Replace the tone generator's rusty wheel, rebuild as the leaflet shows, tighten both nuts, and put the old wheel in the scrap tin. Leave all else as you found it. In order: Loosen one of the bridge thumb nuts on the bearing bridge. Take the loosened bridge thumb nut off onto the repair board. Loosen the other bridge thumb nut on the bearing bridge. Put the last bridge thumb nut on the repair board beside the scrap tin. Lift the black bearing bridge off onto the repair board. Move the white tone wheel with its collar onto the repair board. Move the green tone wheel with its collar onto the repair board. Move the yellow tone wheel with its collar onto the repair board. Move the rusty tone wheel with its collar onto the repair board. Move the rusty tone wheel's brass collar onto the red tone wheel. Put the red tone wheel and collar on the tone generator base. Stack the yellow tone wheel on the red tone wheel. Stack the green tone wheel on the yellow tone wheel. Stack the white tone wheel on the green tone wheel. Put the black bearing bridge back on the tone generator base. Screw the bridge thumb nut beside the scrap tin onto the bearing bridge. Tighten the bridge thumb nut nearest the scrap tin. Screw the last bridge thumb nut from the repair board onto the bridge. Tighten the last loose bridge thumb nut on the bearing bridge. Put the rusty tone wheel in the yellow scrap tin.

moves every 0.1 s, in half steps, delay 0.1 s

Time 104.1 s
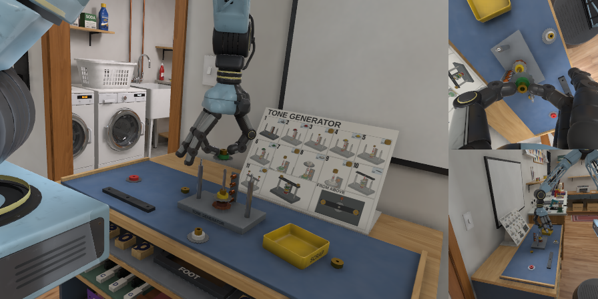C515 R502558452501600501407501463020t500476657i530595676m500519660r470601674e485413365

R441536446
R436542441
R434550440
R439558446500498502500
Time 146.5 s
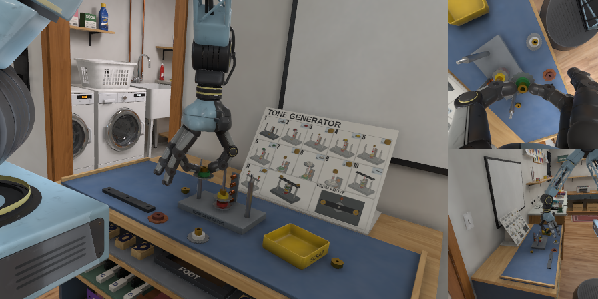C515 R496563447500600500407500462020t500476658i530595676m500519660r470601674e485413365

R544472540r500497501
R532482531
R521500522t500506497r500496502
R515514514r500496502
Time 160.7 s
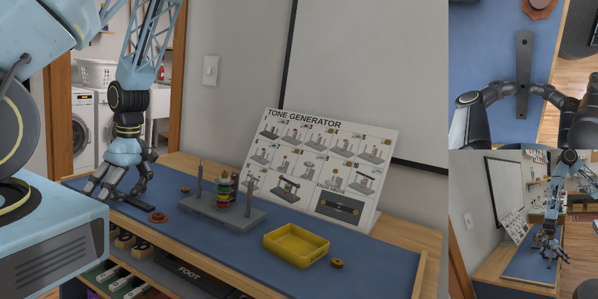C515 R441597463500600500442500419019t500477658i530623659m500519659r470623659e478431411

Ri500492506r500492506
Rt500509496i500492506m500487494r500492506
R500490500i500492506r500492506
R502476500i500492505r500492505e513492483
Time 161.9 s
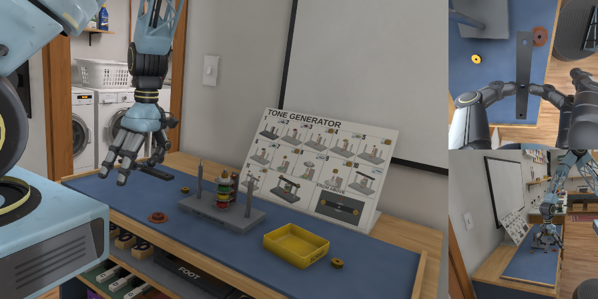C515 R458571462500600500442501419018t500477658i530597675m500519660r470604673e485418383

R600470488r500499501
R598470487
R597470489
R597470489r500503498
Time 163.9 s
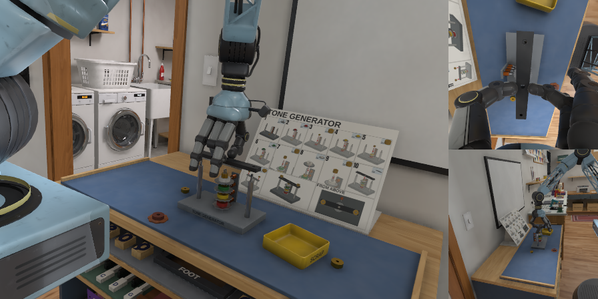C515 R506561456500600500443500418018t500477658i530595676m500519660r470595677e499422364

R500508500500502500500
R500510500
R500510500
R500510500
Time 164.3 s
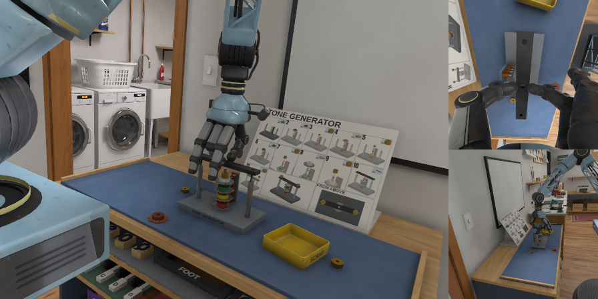C515 R506563456500600500442500418018t500477658i530595676m500519660r470595677e500423365

R500508500
R500508500
R500508500
R500510500
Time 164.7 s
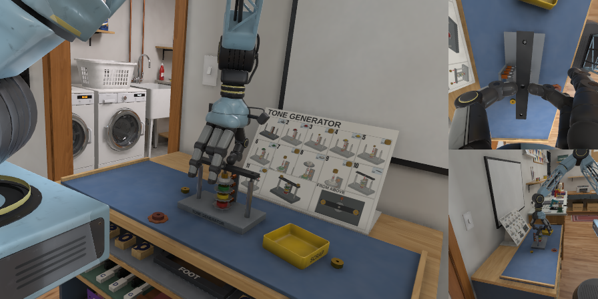C515 R506565456500600500442500418018t500477658i530595676m500519660r470595677e501423366

R500510500t500507496m500490495
R500508500t500502499m500497499
R500506500t500499500m500501500
R500504500500502500500
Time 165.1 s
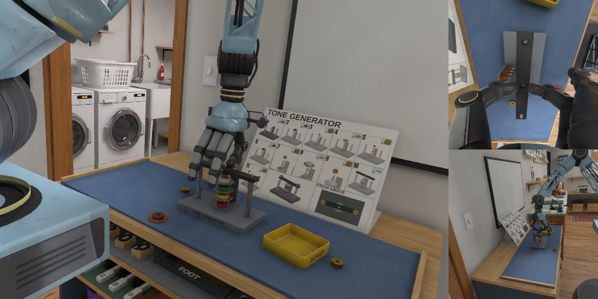C515 R506568456500600500442500418018t500477658i530595676m500519660r470595677e502424367

R498500500500504500500t500498500
Rt500498500m500502500
R500500500t500497500i500508496m500504500r500509496
Rt500494500i500516491m500507500r500517491
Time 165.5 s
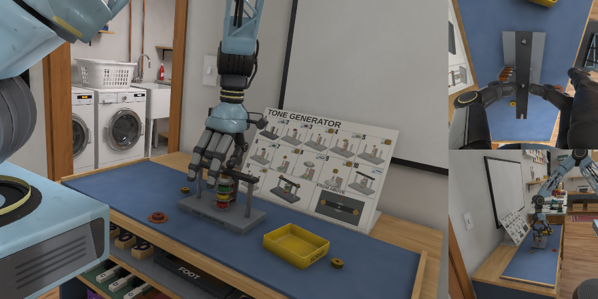C515 R506568456500600500441500420021t500476658i530595676m500520660r470595676e502424367

R500500500t500496500i500517490r500521487
Ri500516490r500518487
Ri500512492
R500498500t500501500i500510492m500498500r500508493
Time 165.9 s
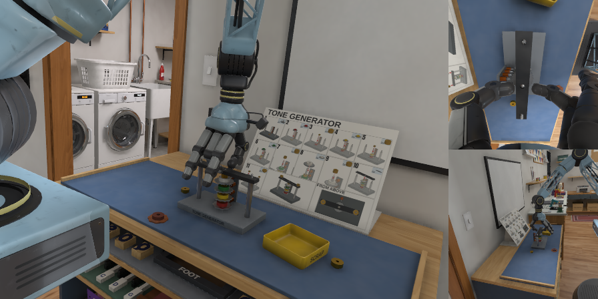C515 R506568456500600500441500419031t500472658i530616664m500526660r470618663e502424367

R500488500t500502500i500506495
R500476498498502501500r500503497
R505456495498510501500i500502498
R515442489500524502500
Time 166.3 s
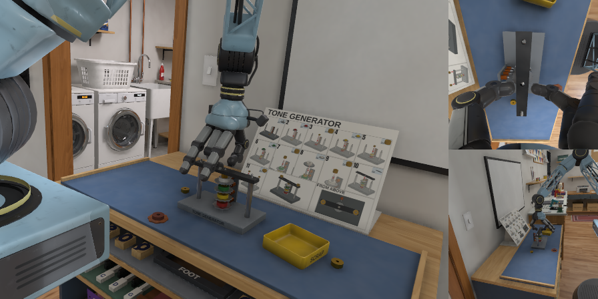C515 R506564456499600499440499420028t500473658i530624657m500524660r470624657e499422365

R531440475500542502500
R547452462498556501500
R559476453498566501500
R565498446500576502500e490490475
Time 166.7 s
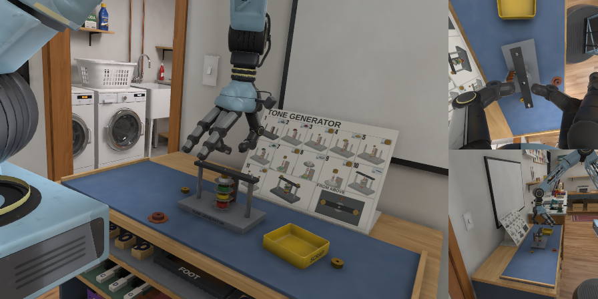C515 R514553450498600499416498446028t500473658i530624657m500524660r470624657e492416358

R572512442500586502500
R578516437500594502500
R573518440500600502500
R571518439500602502500
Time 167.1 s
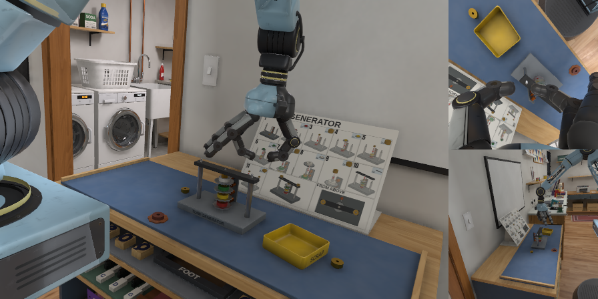C515 R530555437496600501401496512028t500473658i530624657m500524660r470624657e491415355

R573518440502600500500
R573518440502600500500
R573516440500600500500
R575520440500600500500
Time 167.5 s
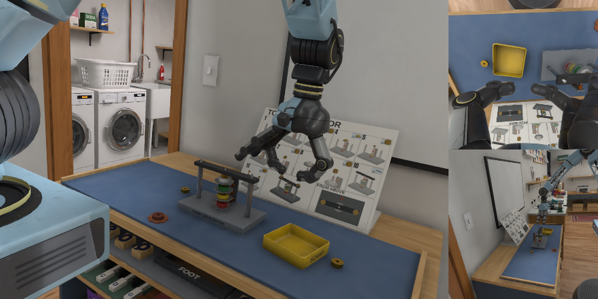C515 R546559424496600505438494578028t500473658i530624657m500524660r470624657e491415355

R573530440502598499500
R568542441502594499500
R560558449500588498500
R549572459500580498500
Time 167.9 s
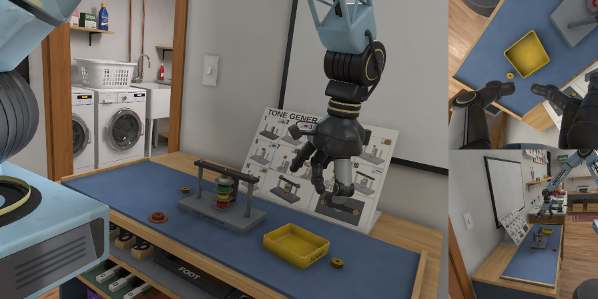C515 R562567411500600507508493599028t500473658i530624657m500524660r470624657e496418357

R532576473500562498500
R516570483501540496500
R506556493501520496500
R500540500
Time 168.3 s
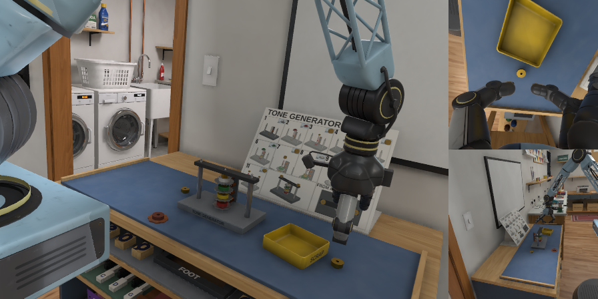C515 R569583405503600507548492587028t500473658i530624657m500524660r470624657e504425363

R500522500500498498500
R498512500
R498506501
hold
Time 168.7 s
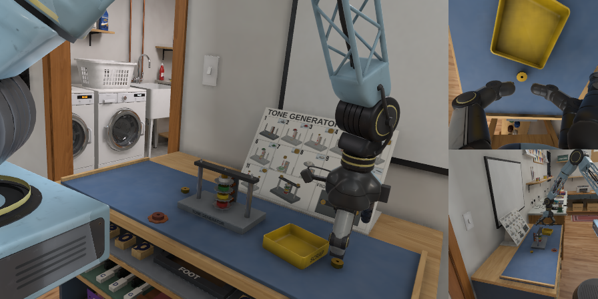C515 R569587405504600508548491587028t500473658i530624657m500524660r470624657e506426363

R500500500
hold
hold
hold
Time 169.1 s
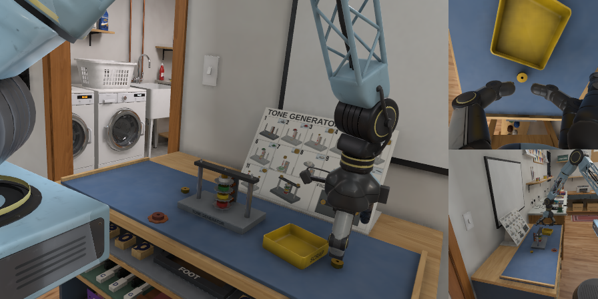C515 R569587406504600508548491587028t500473658i530624657m500524660r470624657e506426363

R500506502
R500514502
R500526500
R500534500
R500534500
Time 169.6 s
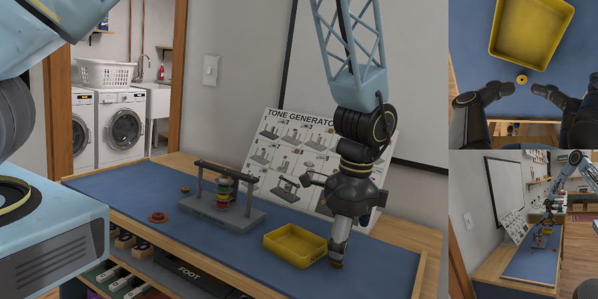C515 R569592406504600508548491587028t500473658i530624657m500524660r470624657e509429365

R500526502t500501500m500498500
R500514502t500505500m500495500
R500508500t500508500m500495500
R500504500502502500500t500504500m500495500
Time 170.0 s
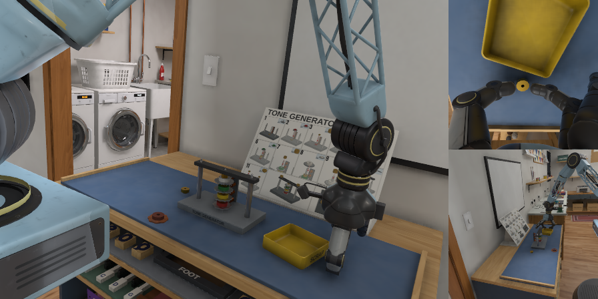C515 R569596406504600508548491587022t500476658i530624657m500521660r470624657e511432366

Rt500499500m500495500
R500500500500502500500t500499499m500497499
Rt500501498i500496504m500495497r500497503
Ri500494505r500496504
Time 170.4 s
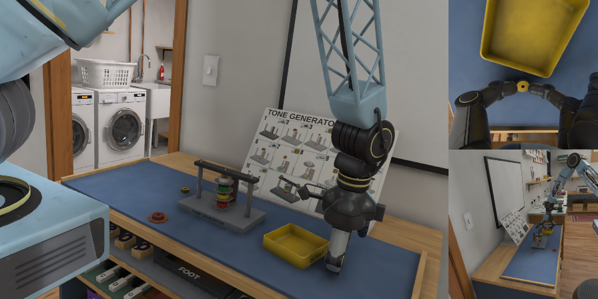C515 R569597406504600508549491587018t500477658i530624657m500519660r470624657e511432366

Rt500504499i500493506m500495498r500495505
R500498500i500494505m500494498r500492506
R500488500t500505498i500493505m500493497r500493506
R498474500t500505498m500492496r500494504
